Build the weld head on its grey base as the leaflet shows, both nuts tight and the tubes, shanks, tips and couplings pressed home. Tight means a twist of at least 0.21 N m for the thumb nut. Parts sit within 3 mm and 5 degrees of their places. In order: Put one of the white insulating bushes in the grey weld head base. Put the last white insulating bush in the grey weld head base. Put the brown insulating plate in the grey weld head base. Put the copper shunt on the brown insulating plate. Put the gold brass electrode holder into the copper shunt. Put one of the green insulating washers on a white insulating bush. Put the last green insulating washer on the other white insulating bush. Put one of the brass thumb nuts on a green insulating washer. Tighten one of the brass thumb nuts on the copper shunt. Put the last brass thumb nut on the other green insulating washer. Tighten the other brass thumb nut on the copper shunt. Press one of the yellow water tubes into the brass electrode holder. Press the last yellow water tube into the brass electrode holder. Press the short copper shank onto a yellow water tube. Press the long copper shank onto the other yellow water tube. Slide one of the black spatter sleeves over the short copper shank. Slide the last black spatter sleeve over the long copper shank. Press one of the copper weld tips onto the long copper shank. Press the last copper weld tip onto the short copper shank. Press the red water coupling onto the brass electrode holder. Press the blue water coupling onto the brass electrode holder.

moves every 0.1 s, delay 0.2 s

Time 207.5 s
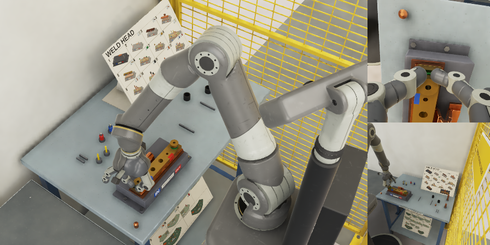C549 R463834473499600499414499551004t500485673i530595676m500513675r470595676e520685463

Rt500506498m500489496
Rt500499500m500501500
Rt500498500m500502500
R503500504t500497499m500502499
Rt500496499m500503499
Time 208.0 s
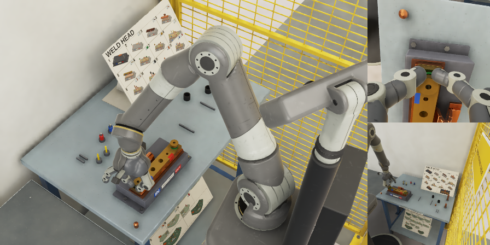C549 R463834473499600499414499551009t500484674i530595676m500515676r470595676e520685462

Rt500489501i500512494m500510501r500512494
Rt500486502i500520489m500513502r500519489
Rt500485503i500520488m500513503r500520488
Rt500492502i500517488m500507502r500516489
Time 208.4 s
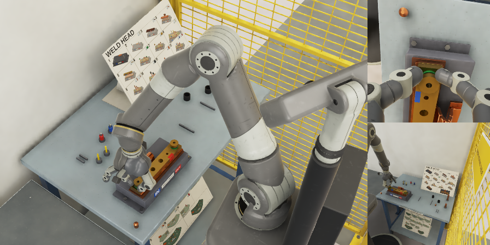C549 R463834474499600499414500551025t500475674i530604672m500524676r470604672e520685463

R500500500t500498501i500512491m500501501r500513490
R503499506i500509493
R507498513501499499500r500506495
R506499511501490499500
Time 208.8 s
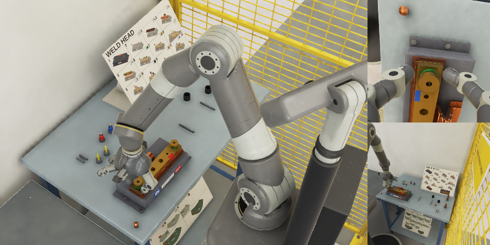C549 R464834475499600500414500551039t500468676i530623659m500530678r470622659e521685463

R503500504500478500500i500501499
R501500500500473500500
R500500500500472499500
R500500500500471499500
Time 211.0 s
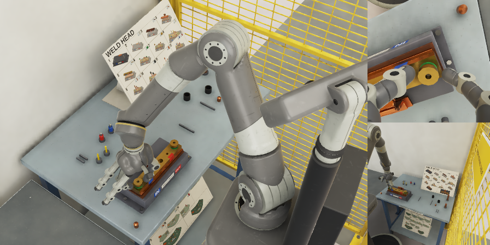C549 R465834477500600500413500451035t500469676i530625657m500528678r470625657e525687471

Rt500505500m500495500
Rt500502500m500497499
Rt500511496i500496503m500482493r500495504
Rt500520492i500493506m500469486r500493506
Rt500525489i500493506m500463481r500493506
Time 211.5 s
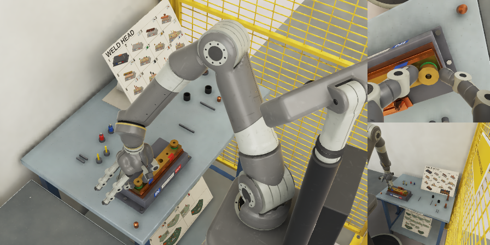C549 R465834477500600500413500451027t500474676i530624657m500524678r470625657e525687471

R500500500500509500500i500492506m500464482r500492506
R500500501501520500500t500525490i500492506m500463482r500492506
R500499501501524500500t500524490i500492506r500492506
R500499501500525500500i500492505r500492505
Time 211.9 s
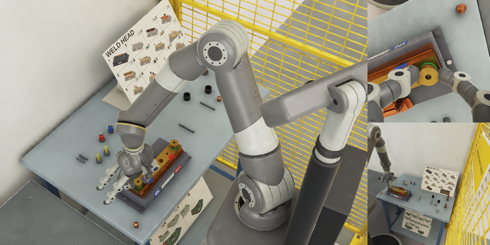C549 R465834477500600500408500460023t500476675i530616664m500522677r470616664e524686469

R500499500500526500500i500492505r500492505e499499496
R500499500500526500500i500492505r500492505
R500500500500526500500i500492505r500492505
R500500500500526500500
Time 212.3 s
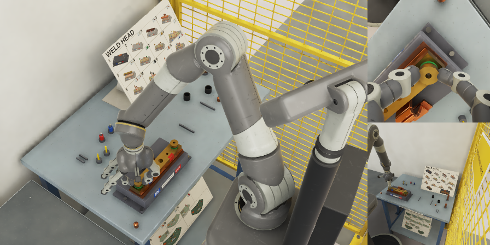C549 R465834477500600500400500499022t500476675i530606671m500521677r470606670e523686467

R500500500500526500500
R500500501500526500500
R502500503500521500500
R503500504500514500500
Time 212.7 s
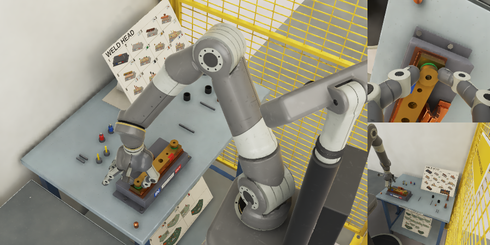C549 R464834476500600500407500536021t500477675i530600675m500521677r470600675e521685464

R503500504501511499500
R503500504501510499500
R503500504500509500500
R502500503500509500500
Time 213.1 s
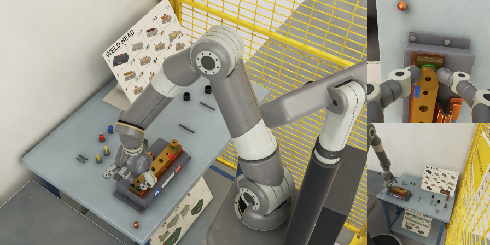C549 R464834476500600500417500555021t500476675i530599675m500521677r470600675e521685462

R502500502500515499500
R502500502500522499500
R502500501500525500500
R501500501500525500500
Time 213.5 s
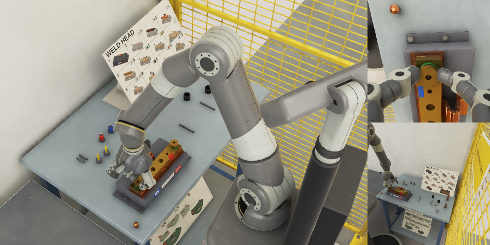C549 R465834477500600500430500571021t500476675i530599675m500521677r470600675e520684461

R501500501500517500500
hold
hold
R501500501500500500500
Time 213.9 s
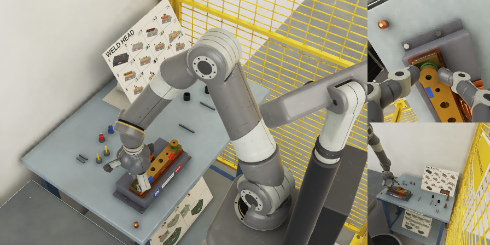C549 R464834477499600500452499588022t500476675i530599675m500521677r470600675e519684459

hold
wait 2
R500500500
hold
hold
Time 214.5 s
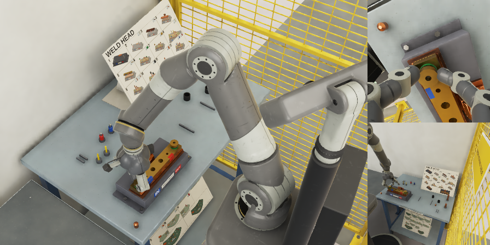C549 R464834477499600500452499588022t500476675i530599675m500521677r470600675e519684459

hold
hold
R500500500500500500500
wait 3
Rt500516494m500476490
Rt500504499m500494498
Rt500499500m500501500
Rt500498500m500502500
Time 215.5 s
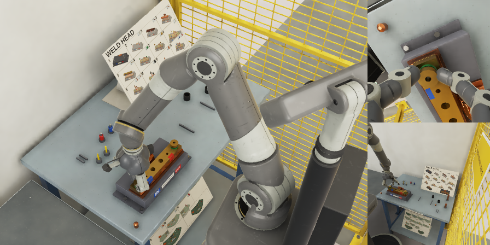C549 R464834476499600500453499588025t500475675i530599675m500522678r470600675e519684459

Rt500497500m500503500
Rt500496500
Rm500502500
Rt500498500i500505497m500503500r500505497
Ri500514491m500503500r500514491
Ri500515491r500519487
Rt500499500i500515490r500518487
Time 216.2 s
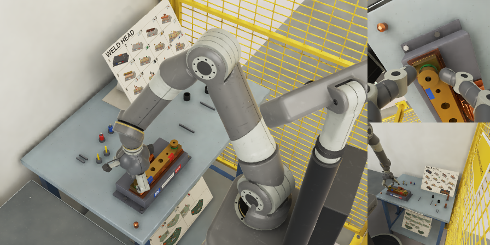C549 R464834476499600500453499588032t500471675i530604672m500526678r470604672e519684459

Ri500513490m500501500r500513490
Rr500508494
Ri500507494
Rr500502498
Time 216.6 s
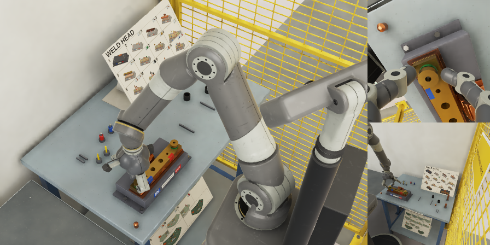C549 R464834476499600500453499588035t500470675i530621661m500528678r470622659e519684459

R501497500m500499500
R503491501500501499500t500504499i500499501m500493498r500499501
R503483503t500501500i500500499m500498500r500501499
R497476507t500505499i500498502m500492498r500497503
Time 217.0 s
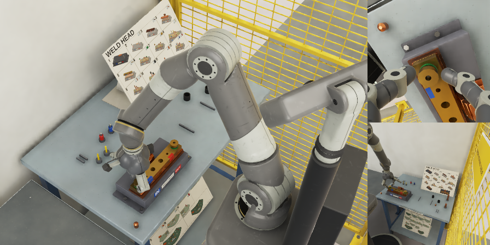C549 R464832477500600500453500588033t500470675i530624657m500527678r470624657e520683458

R488474514501499500500t500499501i500501499m500503501r500501499
R475480524502498501500i500504496r500501499
R466488533502498501500i500503497
R463495538502498501500i500503497r500502498
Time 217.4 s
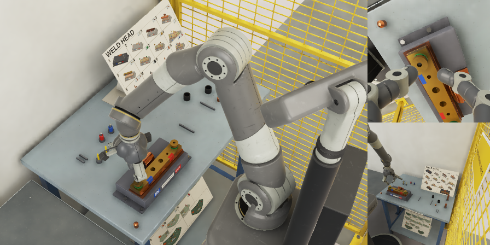C549 R459822483499600502452497588030t500472676i530622659m500524677r470623658e523682456

R462501539503498501500i500504496
R463507537503498502500
R463513536503498502500
R465520535504499502500
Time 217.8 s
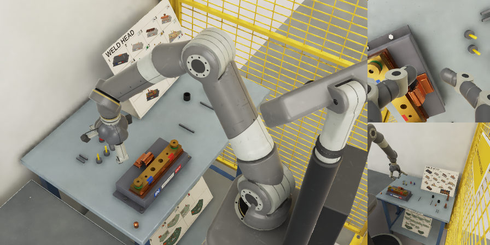C549 R442822500498600505450494586033t500471676i530622660m500527678r470622659e513690465

R470526531504499503500
R478529522e481526519
R486529515502499502500
R493524508
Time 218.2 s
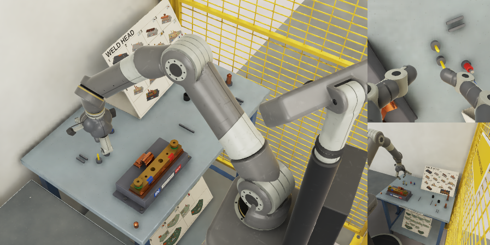C549 R428834514496600509448490585033t500471676i530622659m500527678r470623659e502702475

R497516501
R500507499
hold
R500500500
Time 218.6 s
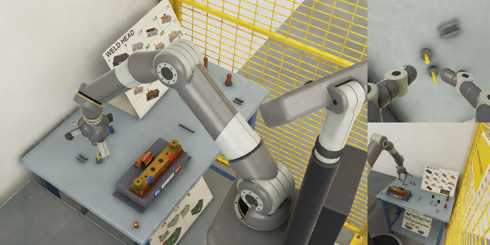C549 R427840516495599510448489585033t500471676i530622659m500527678r470623659e498707477

hold
R499502499500499500500t500505500i500503497m500496500r500502498
R498505498
R496509498500499500500t500505500m500496500
R497516498t500501500i500503497m500499500
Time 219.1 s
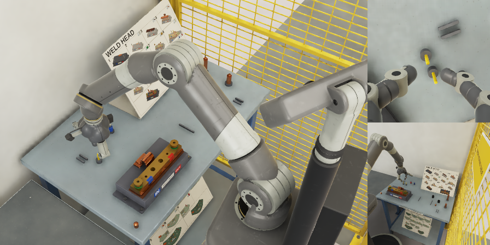C549 R427841516494599510447489584030t500472676i530622660m500525678r470622659e498707477

R499519499t500508497i500501499m500488496r500501499
R500514500t500501500i500504497m500499500r500503497
R500506501t500508497i500502498m500489496r500501499
R501502500t500500501i500504496m500502501r500504496
